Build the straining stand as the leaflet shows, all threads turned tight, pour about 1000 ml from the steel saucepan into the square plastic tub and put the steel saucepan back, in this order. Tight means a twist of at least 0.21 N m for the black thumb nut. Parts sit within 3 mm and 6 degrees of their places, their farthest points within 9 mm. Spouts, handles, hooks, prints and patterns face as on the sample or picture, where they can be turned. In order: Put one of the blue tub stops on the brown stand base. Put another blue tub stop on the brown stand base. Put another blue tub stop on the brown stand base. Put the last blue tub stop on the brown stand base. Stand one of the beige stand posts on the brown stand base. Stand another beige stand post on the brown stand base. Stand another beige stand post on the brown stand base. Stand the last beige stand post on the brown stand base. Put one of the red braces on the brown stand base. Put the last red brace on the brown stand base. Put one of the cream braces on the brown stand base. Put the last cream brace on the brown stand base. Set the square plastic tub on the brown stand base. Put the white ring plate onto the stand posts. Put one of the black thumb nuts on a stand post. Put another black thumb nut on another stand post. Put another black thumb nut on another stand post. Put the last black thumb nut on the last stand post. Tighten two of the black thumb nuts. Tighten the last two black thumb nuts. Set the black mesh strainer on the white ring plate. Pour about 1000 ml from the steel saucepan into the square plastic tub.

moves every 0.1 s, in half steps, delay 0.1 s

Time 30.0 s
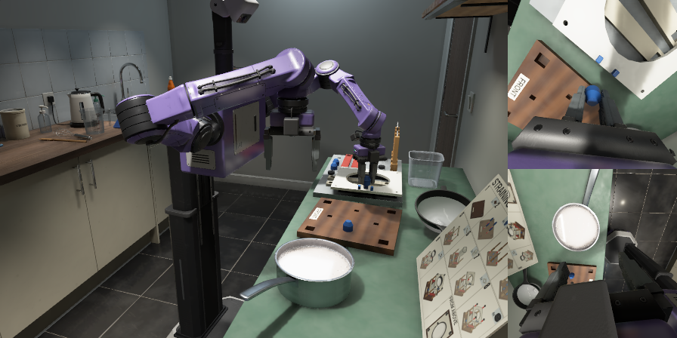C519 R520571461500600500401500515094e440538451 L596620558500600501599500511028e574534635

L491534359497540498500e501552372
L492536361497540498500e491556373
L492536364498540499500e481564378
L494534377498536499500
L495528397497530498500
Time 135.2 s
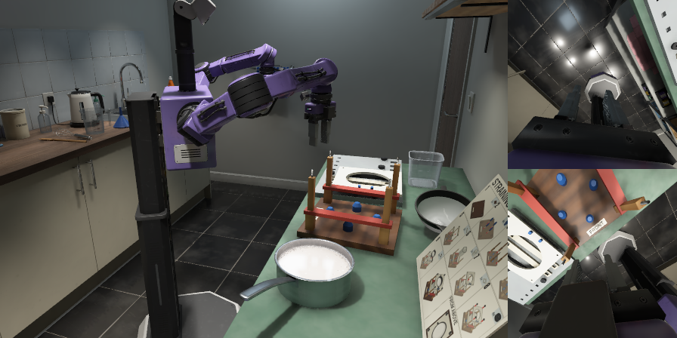C519 R551581549500600500422500437044e498531485 L515571696500600501540501408042e440538726

R515572610500472500500
R522578609502472501500
R533580604503472499500
R539584599503472499500
R544584597503472499500
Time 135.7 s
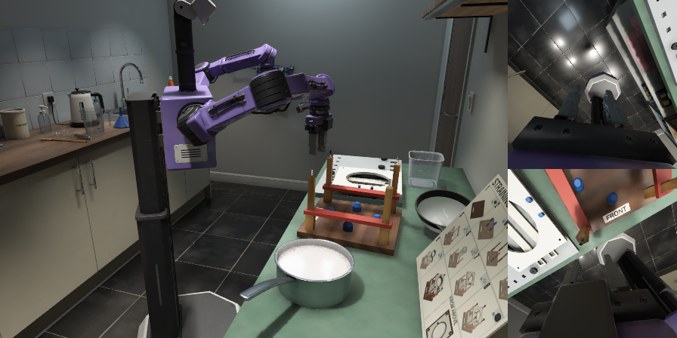C519 R555595571499600499435499424044e512531500 L515571697500600501540501408042e440538726

R546586594501474498500
R549586594501474498500
R550588592501474498500
R551588590501474498500
R551586587501474498500
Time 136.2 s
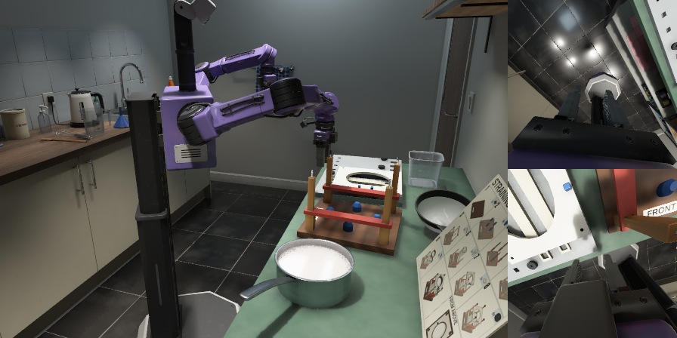C519 R564613590499600499451499413044e524539520 L515571697500600501540501408042e440538726

R546578580501478498500
R538564567503480499500
R525542542
R515520521
R506506506
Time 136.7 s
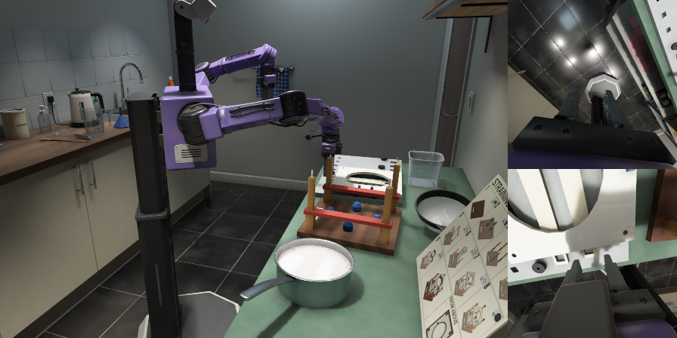C519 R572628605499600500465499406044e528550538 L515571697500600501540501408042e440538726

hold
hold
hold
R499518497499500497500
R499538497
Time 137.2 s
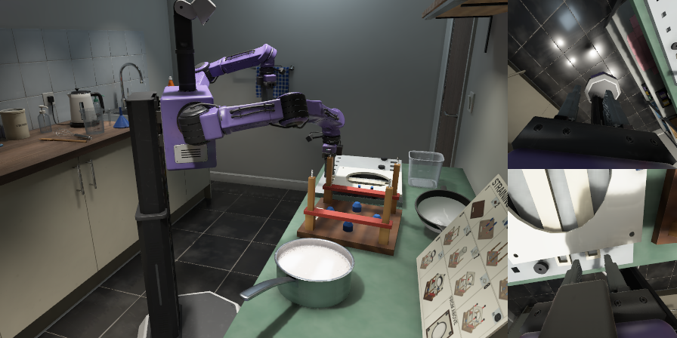C519 R573629606499600500465500406044e528550539 L515571697500600501540501408042e440538726

R498554496
R498554499
R500538500
hold
hold
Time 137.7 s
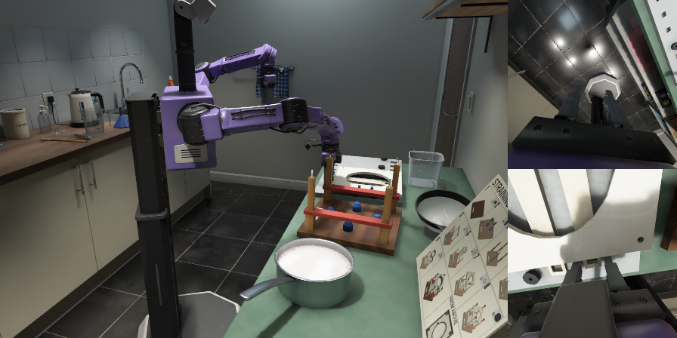C519 R573637606500600500465500406044e529555540 L515571697500600501540501408042e440538726

hold
R498500499500500500460
R500500500500500500460
R500500500500500500460
R501500498500500500490
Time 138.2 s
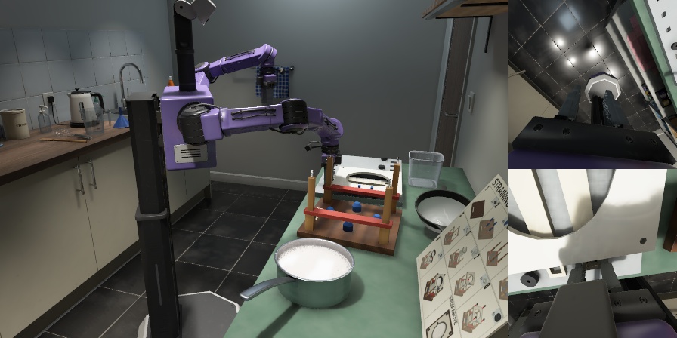C519 R573638606501600500465500406031e529555540 L515571697500600501540501408042e440538726

R500500500500500500490
R500500500500500500490
R500500500
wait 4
R481500504
R462498507
R446498510
R440498512
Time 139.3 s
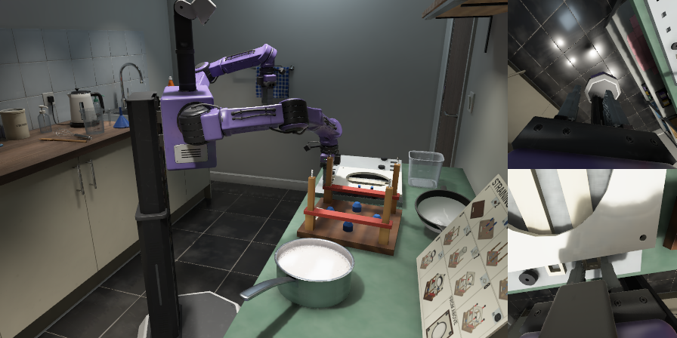C519 R571638606501600500465500406031e529555539 L515571697500600501540501408042e440538726

R439498513
R436498514
R436500514
R439502513
R456502510
